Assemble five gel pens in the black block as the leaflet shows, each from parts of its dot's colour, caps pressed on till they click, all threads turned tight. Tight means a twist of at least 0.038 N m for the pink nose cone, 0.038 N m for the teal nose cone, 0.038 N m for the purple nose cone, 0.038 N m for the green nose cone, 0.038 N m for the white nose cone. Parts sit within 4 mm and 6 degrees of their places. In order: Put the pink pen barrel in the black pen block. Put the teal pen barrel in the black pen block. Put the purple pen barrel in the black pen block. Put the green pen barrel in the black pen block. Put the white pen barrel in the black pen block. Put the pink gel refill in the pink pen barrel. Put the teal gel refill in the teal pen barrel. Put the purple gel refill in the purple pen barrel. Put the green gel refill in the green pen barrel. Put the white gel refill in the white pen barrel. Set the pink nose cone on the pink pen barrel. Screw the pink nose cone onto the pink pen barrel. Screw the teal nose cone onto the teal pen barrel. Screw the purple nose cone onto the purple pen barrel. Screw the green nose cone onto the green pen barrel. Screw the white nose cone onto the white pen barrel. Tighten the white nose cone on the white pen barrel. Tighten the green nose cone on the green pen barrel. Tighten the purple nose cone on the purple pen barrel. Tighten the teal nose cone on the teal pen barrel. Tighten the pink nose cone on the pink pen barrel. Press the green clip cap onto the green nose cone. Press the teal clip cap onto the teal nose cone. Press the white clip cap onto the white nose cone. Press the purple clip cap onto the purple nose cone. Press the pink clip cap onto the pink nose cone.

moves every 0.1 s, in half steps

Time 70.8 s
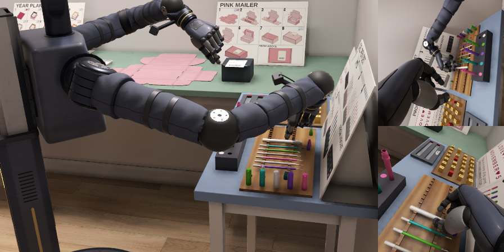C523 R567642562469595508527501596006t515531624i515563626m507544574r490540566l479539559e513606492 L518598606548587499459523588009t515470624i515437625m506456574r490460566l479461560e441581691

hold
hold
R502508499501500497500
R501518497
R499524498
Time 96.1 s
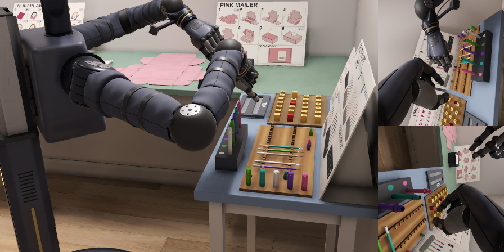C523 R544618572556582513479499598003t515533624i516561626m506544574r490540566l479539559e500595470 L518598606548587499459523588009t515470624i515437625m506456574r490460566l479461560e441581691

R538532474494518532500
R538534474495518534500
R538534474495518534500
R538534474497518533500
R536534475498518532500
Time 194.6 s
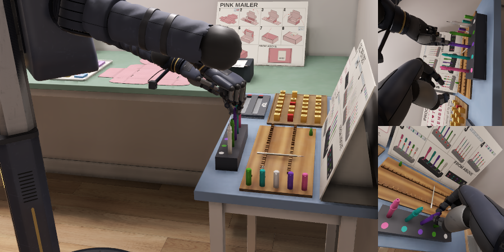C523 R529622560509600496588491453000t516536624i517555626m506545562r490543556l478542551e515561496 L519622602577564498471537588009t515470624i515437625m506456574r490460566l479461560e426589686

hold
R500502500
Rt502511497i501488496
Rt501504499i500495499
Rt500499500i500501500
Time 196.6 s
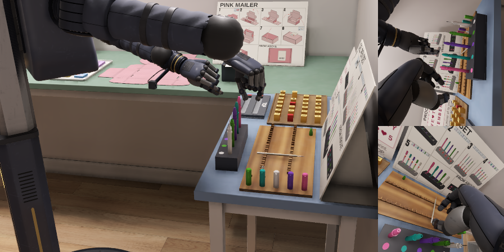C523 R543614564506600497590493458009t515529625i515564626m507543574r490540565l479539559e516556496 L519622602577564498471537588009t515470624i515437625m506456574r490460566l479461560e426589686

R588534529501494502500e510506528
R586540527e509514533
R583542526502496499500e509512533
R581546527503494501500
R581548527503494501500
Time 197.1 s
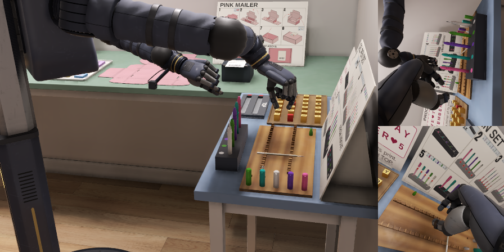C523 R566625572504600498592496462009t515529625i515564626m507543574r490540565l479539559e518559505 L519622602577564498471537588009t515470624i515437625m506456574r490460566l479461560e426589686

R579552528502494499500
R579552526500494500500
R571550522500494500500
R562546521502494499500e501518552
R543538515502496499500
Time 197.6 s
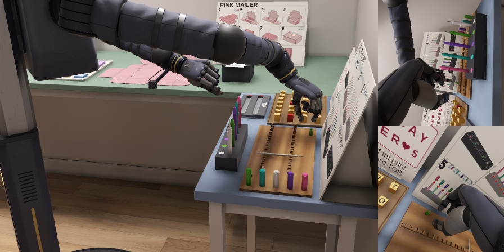C523 R586638578502600498594497467009t515529625i515564626m507543574r490540565l479539559e520565520 L519622602576564498471537588009t515470624i515437625m506456574r490460566l479461560e426589686

R527526510502496499500
R512520504
R504516501
R500514500
R498512501
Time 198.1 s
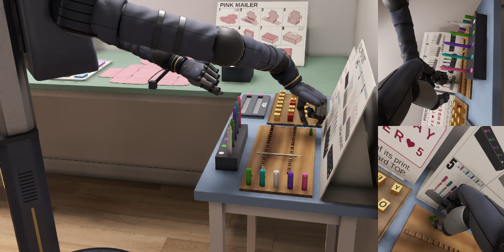C523 R588643579502600499595497468009t515529625i515564626m507543574r490540565l479539559e519568525 L519622602577564498471537588009t515470624i515437625m506456574r490460566l479461560e426589686

hold
hold
hold
R500508500
R499518498
R499522498
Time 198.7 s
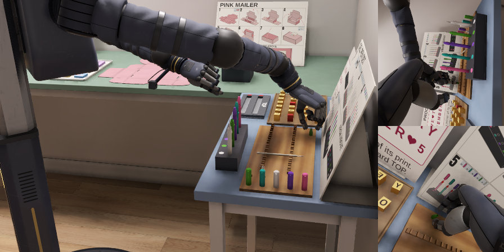C523 R588645579503600499595497468009t515529625i515564626m507543574r490540565l479539559e519569525 L519622602577564498471537588009t515470624i515437625m506456574r490460566l479461560e426589686

R500520500
R500516500
R498510501
R498504501
hold
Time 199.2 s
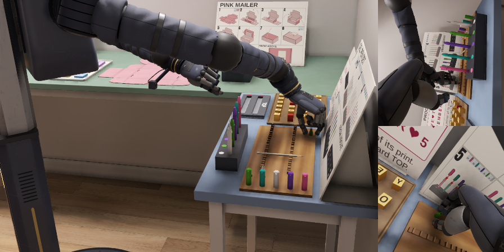C523 R588649579503600499595497468009t515530624i515564626m507543574r490540565l479539559e518571526 L519622602577564498471537588009t515470624i515437625m506456574r490460566l479461560e426589686

Rt500504500i500495500
Rt500505500i501494500
Rt500505500i501493500
Rt500506500i501493500
Rt500506500i500494500
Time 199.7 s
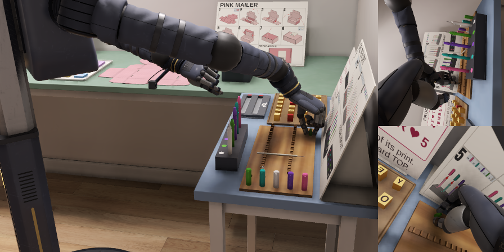C523 R588649579503600499595497468001t515534625i516557626m507544574r490540565l479539559e518571526 L519622602577564498471537588009t515470624i515437625m506456574r490460566l479461560e426589686

Rt500503499i500497499
Rt501507497i501493497m500500499r500500499l500501499
Rt501510496i502490496m500500497r500500497l501500497
hold
Rm500500497r500500497l501501497
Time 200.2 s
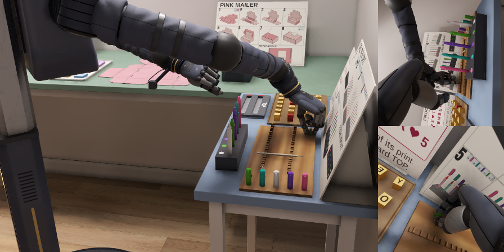C523 R588649579503600499595497468000t515535624i516556626m507544572r490540563l479539557e518571526 L519622602577564498471537588009t515470624i515437625m506456574r490460566l479461560e426589686

Rm500500497r500500497l501501497
Rm500500497
Rm500500497r500501497l500500498
R500500500500494500500
R497488499500472500500m500500497r500501497l500500498
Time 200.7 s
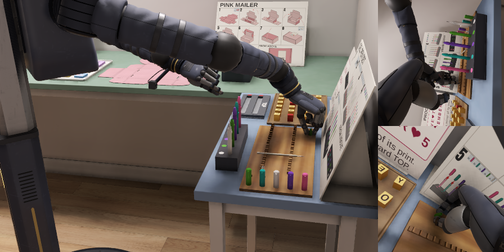C523 R588649579502600499596497473000t515535624i516556626m507544567r490541559l479540553e518571526 L519622602577564498471537588009t515470624i515437625m506456574r490460566l479461560e426589686

R492472496500448500500e506472437
R476456485500438500500e500460409
R454446476500436500500m500500497r500501499l500501499e490456391
R434444470502434499500e482452388
R422446466503434501500
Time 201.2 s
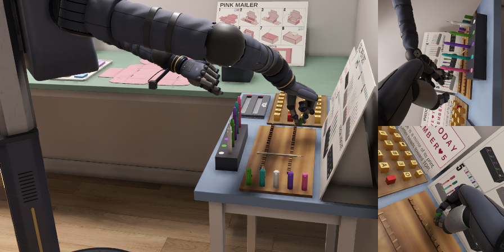C523 R579638574503600500597497525000t514535624i516556626m507544564r490542557l478541552e517561501 L519622602577564498471537588009t515470624i515437625m506456574r490460566l479461560e426589686

R419448462501434502500t502509498m500501499r500501499l500501499
R419452462501434502500
R417454463501436502500
R417454461501436502500
R417454461501434502500
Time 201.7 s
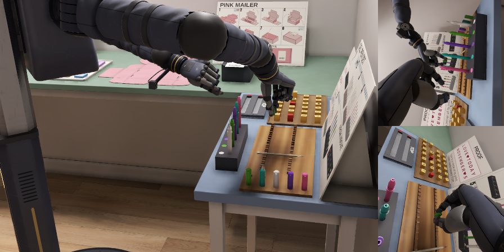C523 R554623563502600502560497580000t514535625i516556626m507545563r490543556l478542551e505551477 L519622602577564498471537588009t515470624i515437625m506456574r490460566l479461560e426589686

R417458461501434502500
R415458462501434502500
R415460462503434501500
R422464464503434501500
R430470469501434502500t503510497
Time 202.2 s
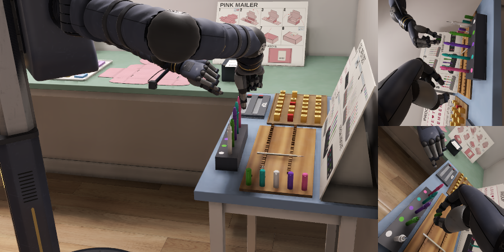C523 R532613552501600504502496600000t514535625i516556626m507545563r490543556l478542551e492547463 L519622602577564498471537588009t515470624i515437625m506456574r490460566l479461560e426589686

R450480477499434504500
R468492486499438504500
R485504494501462502500
R496512499501486502500
R499512498e508498506
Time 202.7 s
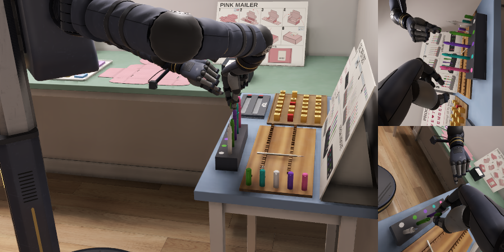C523 R526613550498600504467496594000t515535624i516556626m507545563r490543556l478542551e493547464 L519622602576564498471537588009t515470624i515437625m506456574r490460566l479461560e426589686

R500510500e506494504
R501504502
hold
hold
hold
R499502498t502513496i501488496
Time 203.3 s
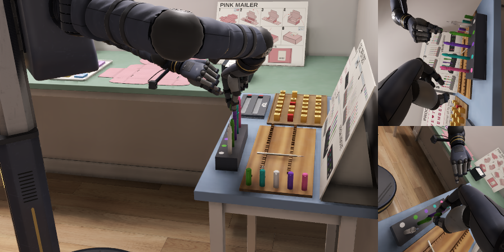C523 R526614550498600504467496594000t515535624i516556626m507545563r490543556l478542551e494547464 L519622602577564498471537588009t515470624i515437625m506456574r490460566l479461560e426589686

R499504498502500499500i502487495
R498510501
R498516501
R500522500
R500524500
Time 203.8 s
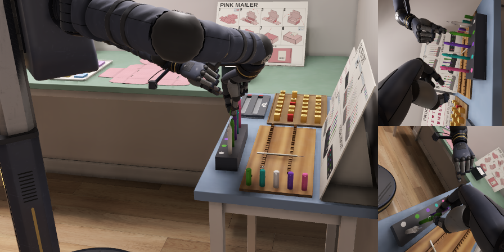C523 R526618550498600505467495594000t515535624i517555626m507545563r490543556l478542551e494548464 L519622602577564498471537588009t515470624i515437625m506456574r490460566l479461560e426589686

R500520500
R500514500
R500510500502500499500
R500508500
hold
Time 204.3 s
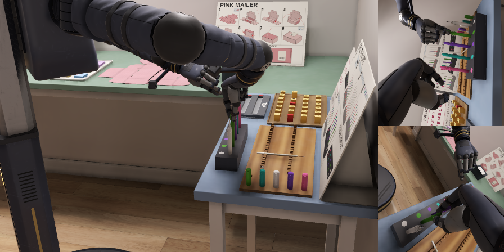C523 R526621550499600506467494594000t515535624i517555626m507545563r490543556l478542551e495548465 L519622602577564498471537588009t515470624i515437625m506456574r490460566l479461560e426589686

R500504500500504500500
R500504500500524500500
R499504498498546501500
R499502498500560500500
R499502498500566500500
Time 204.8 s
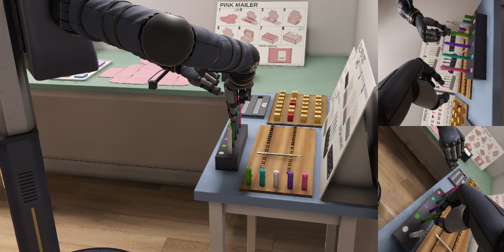C523 R526622549501600505503495600000t515536624i517555626m507545563r490543556l478542551e490548461 L519622602577564498471537588009t515470624i515437625m506456574r490460566l479461560e426589686

R497502499500564500500
R498502501500558500500
R501502502500554500500t504514495
R500502500500552500500
R500502500499554498500
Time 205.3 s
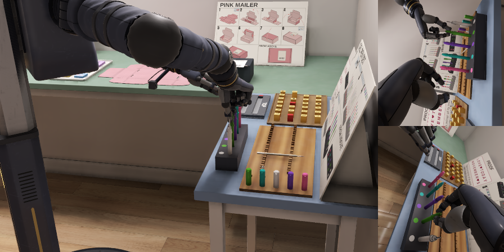C523 R525622549503600504553495584000t515536624i517556626m507545563r490543556l478542551e484547457 L519622602577564498471537588009t515470624i515437625m506456574r490460566l479461560e426589686

R500502500499556498500
R502502499500558500500
R502502499500568500500
R502502499499580498500e550512535
R504502499497590499500
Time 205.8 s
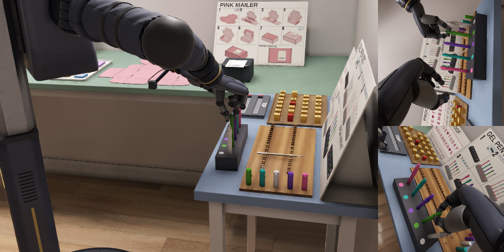C523 R526622549505600502594494535000t516536624i517556626m507545563r490543556l478542551e490549461 L519622602577564498471537588009t515470624i515437625m506456574r490460566l479461560e426589686

R504502501497596499500
R503502501498598501500
R499502498498598501500
R497502499496576499500
R498500501496536499500
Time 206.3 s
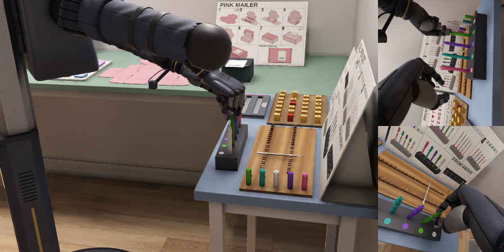C523 R526622549506600499592494460000t516536624i517556626m507545563r490543556l478542551e508557482 L519622602577564498471537588009t515470624i515437625m506456574r490460566l479461560e426589686

R499500498
hold
hold
hold
Rt502510497i501490496
